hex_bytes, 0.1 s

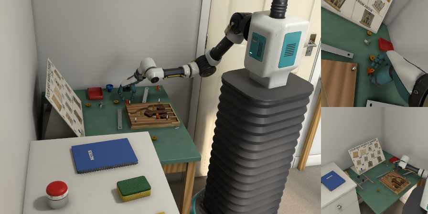R -123 942 1758, 0 100 0, -98 0 20, 28, tips 15 26 124, 23 68 125, 6 68 126, -10 40 66, -21 39 60. Base. Camera 978, 3 49 87, 100 -6 0

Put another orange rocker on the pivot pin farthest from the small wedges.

80080080A800800800B4F800800800800800800800800800800800800800800800800800800
